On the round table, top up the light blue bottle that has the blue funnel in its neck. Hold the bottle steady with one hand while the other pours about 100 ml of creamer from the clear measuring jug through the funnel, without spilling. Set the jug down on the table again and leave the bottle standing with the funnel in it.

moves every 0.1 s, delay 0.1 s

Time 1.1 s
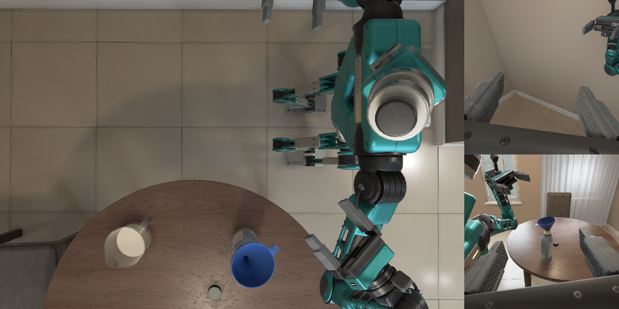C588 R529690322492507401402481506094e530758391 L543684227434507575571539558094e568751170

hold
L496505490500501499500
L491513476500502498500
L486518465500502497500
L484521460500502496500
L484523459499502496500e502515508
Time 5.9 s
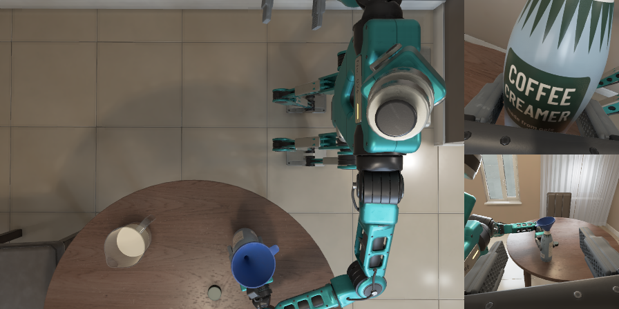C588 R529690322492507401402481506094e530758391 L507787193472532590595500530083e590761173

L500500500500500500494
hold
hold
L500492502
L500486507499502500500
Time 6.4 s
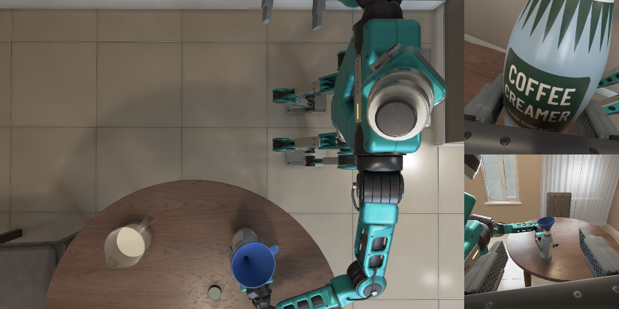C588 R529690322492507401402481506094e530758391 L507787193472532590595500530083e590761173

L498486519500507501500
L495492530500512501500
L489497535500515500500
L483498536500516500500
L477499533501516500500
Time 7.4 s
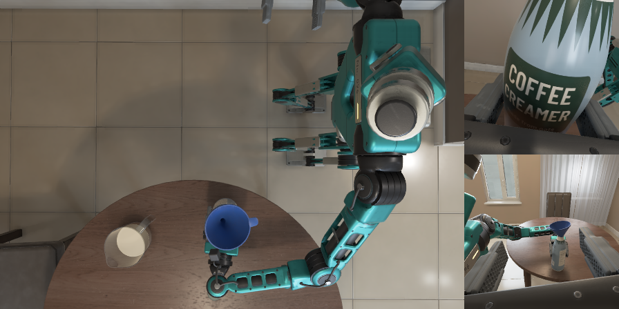C588 R528690322492507401402481506094e530758391 L492784220512532594599500487083e557765182

L496508503500501500500
L498509501500501500511
L499506500500500500500
hold
L501500500
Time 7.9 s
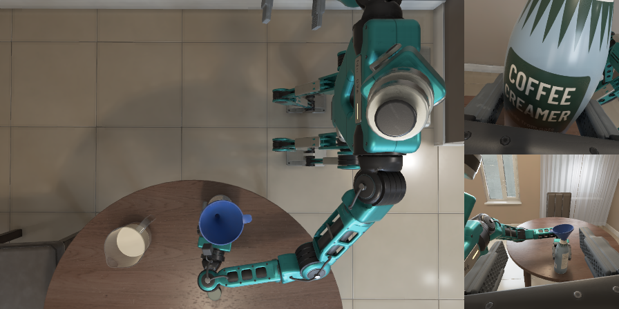C588 R529690322492507401402481506094e530758391 L490787221514532594599500485089e554766184

hold
hold
hold
hold
R494508485501501499500 L498499486e495491496
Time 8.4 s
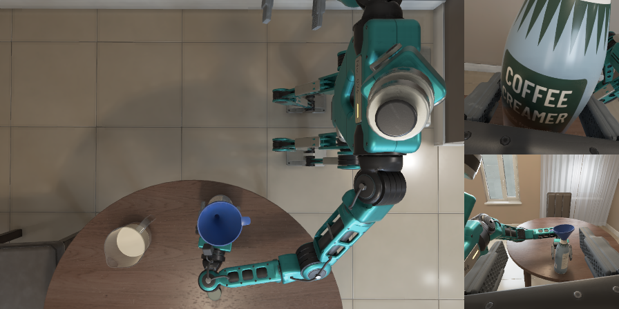C588 R529690322492507401402481506094e530758391 L490787221514532594599500486094e555766184

R488517469502501498500 L496498472e488484495
R485522461503502498500 L494495464e483480496
R484525460503502498500 L494492463e481477496
R484527459503502497500 L494486465500497500500e487477495
R484528459503502497500 L494483471500493501500
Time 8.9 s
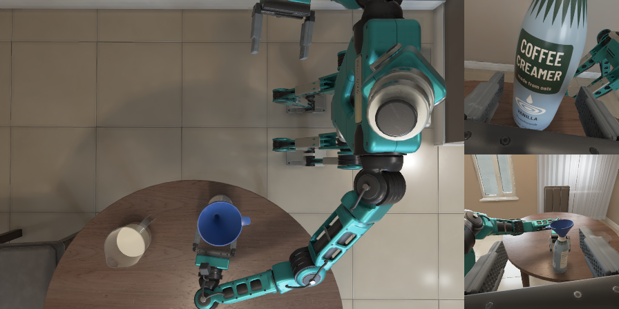C588 R522699306490511401402484508094e529762385 L488785206514532594599500486094e548758182

R484529461503503498500 L495484482500489501500
R484530462503503497500 L495488493501487501500
R485532463503502497500 L493491498501486501500
R485534464503502497500 L491492499501486501500
R485535465503502498500 L489494500501486501500
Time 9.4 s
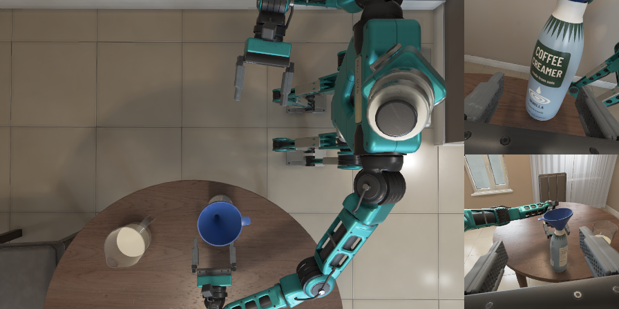C588 R514715284488518402401489510094e529769375 L484778197493531595600502506094e555754176

R485536465503503498500 L487497500501485501460
R486537467503503497500e508515479 L484500501501485501460
R487538468503502497500 L482502501501486501460
R486539469503502498500 L480504501501486501460
R487540470503502498500 L478506502501485501460
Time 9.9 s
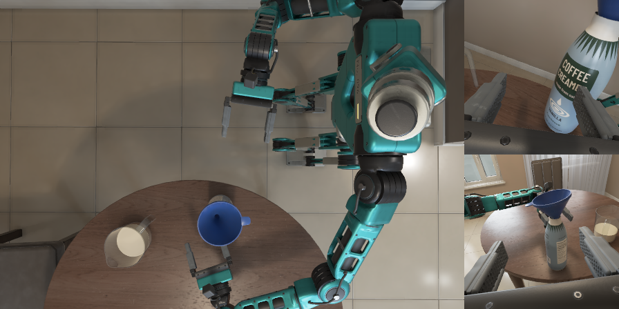C588 R505737264485524404401493514094e533778363 L475777198465529589593503536079e564755173

R488541471503502497500 L476509504501485501462
R488542472503503497500 L474511504501486501500
R488543473503503498500 L471513504500486501500
R488544474503502498500 L469515505500486501500
R489544476503502498500 L468517506501486501500
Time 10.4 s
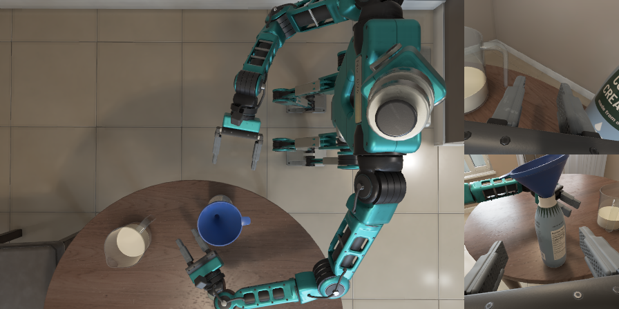C588 R499758249483529406402497517094e537782356 L462782200444528578582504558039e565759175

R490543477503502498500 L468518505501486501500
R491538480502502498500 L471516505500488501500
R493531485502502498500 L477514504500491501500
R496518492 L487508502500495500500
L496503501500498500500
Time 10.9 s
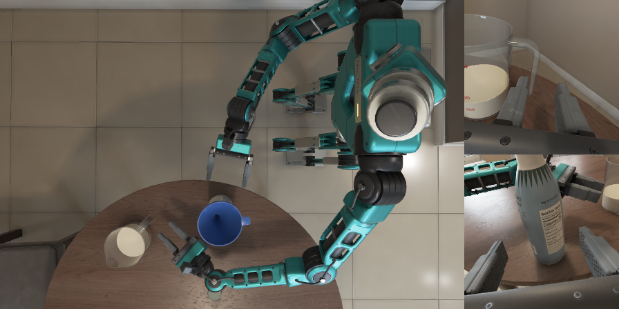C588 R494780237481535408402500520094e540784347 L446791203426525563566505575037e558766182

hold
hold
hold
Le500491493
Le499484489
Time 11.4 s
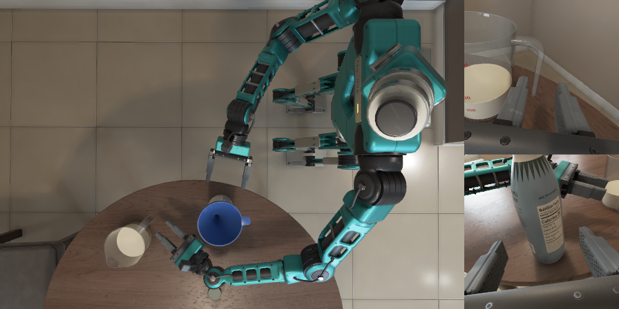C588 R494780237481535408402500520094e540784347 L445791203426525562565505576037e558766183

Le498483490
Le497484491
Le497485492
Le497485493
Le496485494
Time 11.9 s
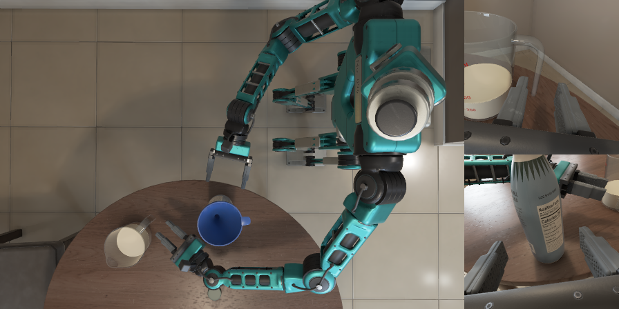C588 R494780237481535408402500521094e540784347 L445791203426525562565505576037e557758177

Le496486495
Le495487496
Le495486496
Le495487497
Le495489498
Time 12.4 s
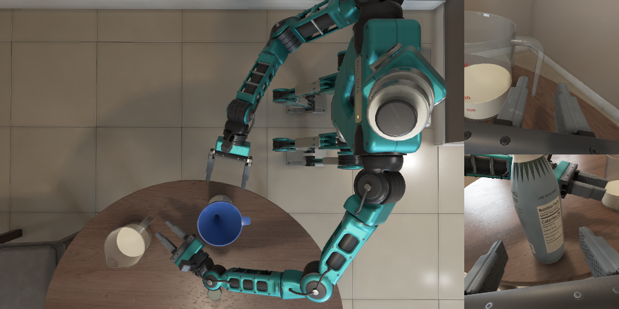C588 R494780237481535408402500521094e540784347 L445791203426525562565505576037e554750175

Le494488498
Le494487498
Le494488499
Le494489500
hold
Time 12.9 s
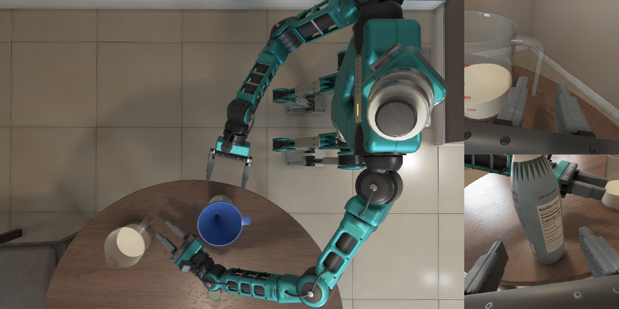C588 R494780237481535408402500521094e540784347 L445791203425525562565505576037e551743174

hold
R497505486 L490504506
R494509472 L479507512
R492511464 L474508515
R492510463e497491465 L474508516
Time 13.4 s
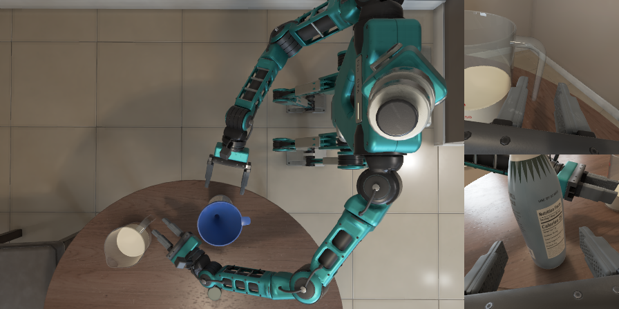C588 R492783229481535408402500520094e539782339 L439793206426525562565505576037e543745179

R494506465 L478507516
R494503470 L483506514
R495501476e493485481 L487504510
R497501483e491486488 L490503508
R498500491e494491495 L494502505
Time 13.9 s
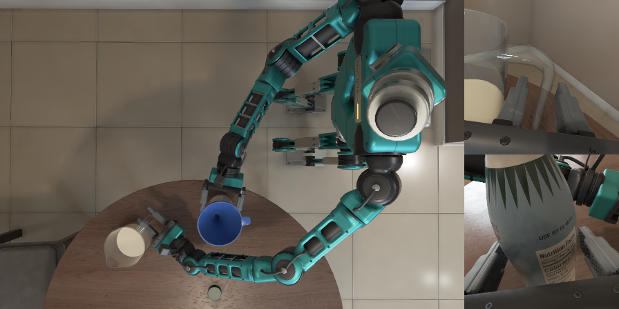C588 R489786213481535408402500520094e537776326 L430796213426525562565505576037e536749187

hold
hold
R500500500500500500484 L500500500500500500464
hold
hold
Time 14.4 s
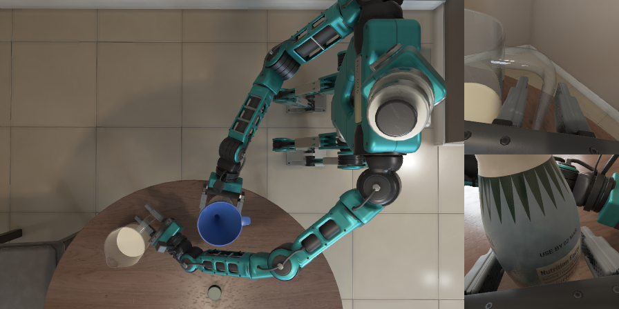C588 R488786211481535408402500520094e535774325 L428797214426525562565505576033e534749188

hold
hold
hold
hold
hold
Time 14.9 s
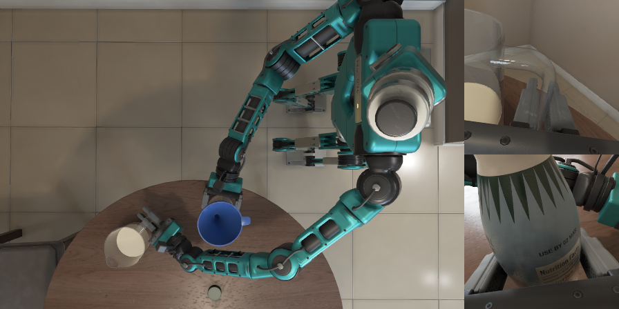C588 R488786211481535408402500520083e535774325 L428797215426525562565505576014e534749188

L500489498
L499477496500499500500
L496463490500496501500
L496455486500493502500e512474480
L494452480500491503500e512473482
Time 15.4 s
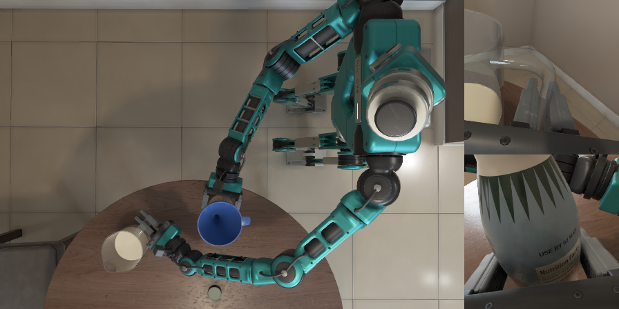C588 R488786211481535408402500520083e535774325 L428788213424525560563502578014e536744184

L493453477501490502500
L493452476502489502500
L493452477502488502500
L493451478502487502500
L493451480503486501500
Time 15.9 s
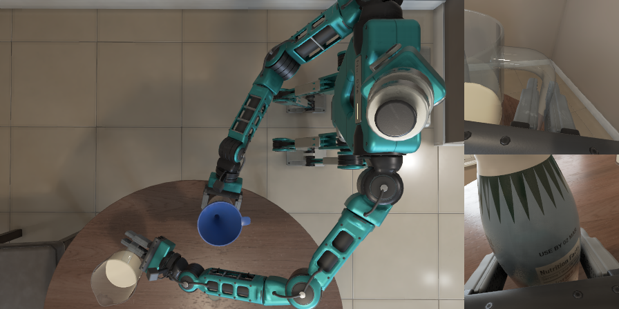C588 R488786211481535408402500520083e535774325 L423760199411521542542498591014e544729175

L494451482503485501500
L495452485503484502500
L495455489503484502500
L496458493503484501500
L497462497503484501500
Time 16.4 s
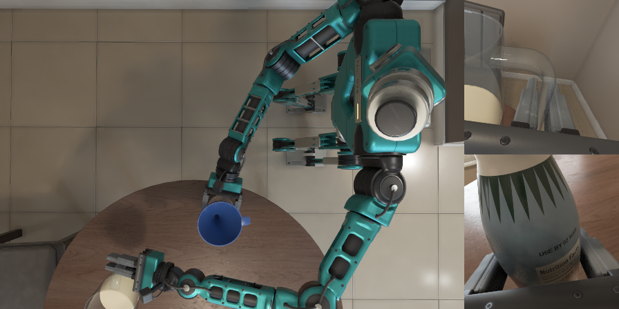C588 R488786211481535408402500520083e535774325 L421737191403517518516491598014e546716174

L498466500503483502500e497474508
L499471505503483501500e493485508
L501474510503484500500e492490508
L502479514503484500500
L502483518503484501500
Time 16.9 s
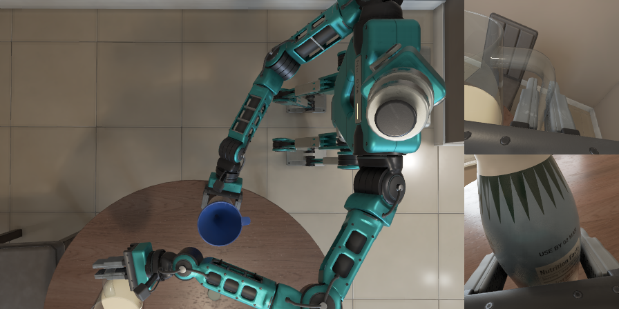C588 R488786211481535408402500520083e535774325 L420719193403516484481481596014e542703179

L504487523503484501500
L505491527503484501500
L505495532503483501500
L506499536503483500500
L507503540504484500500
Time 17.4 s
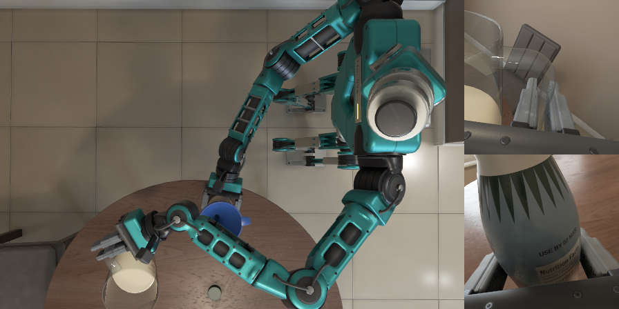C588 R488786211481535408402500521083e535774325 L423715207412517456453473584014e530697193

L508507542504484500500e472493544
L508511545503485500500
L509512546502486500500
L510514546503486501500
L511512544504487502500e483505549
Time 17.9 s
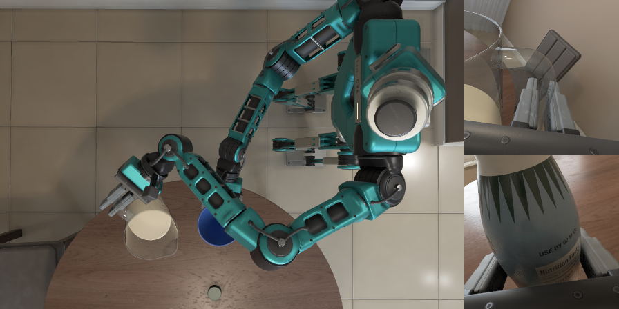C588 R488786211481535408402500520083e535774325 L427719229426520435433466566014e518697213

L514502530506491505500e492497532
L517490514508494509500
L519482499509497511500
L519479490509499512500
L517479488507500511500
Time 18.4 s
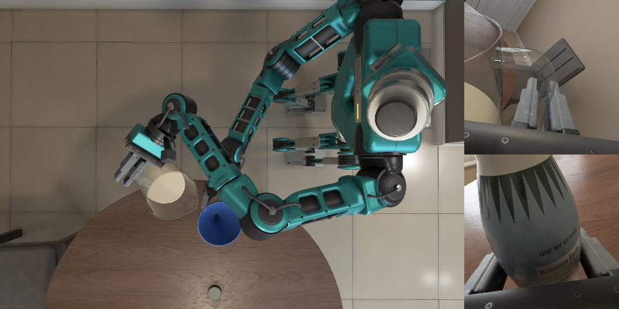C588 R488786211481535408402500520083e535774325 L436718241434521428431445547014e516695221

L514483490505500508500
L512486492504500507500
L510488493504500506500
L506493496
hold
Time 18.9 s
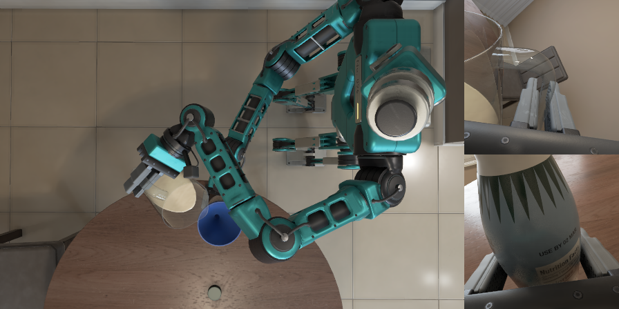C588 R488786211481535408402500520083e535774325 L443710237431517430441431541014e520692214

L500499500500500499500
hold
hold
hold
hold
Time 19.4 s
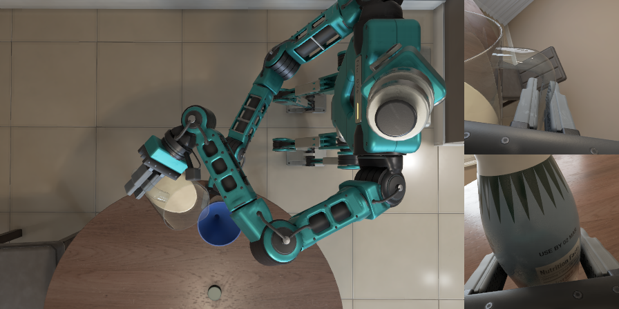C588 R488786211481535408402500520083e535774325 L443710236431518430441430541014e520692213

hold
L501499500500500498500
hold
hold
hold
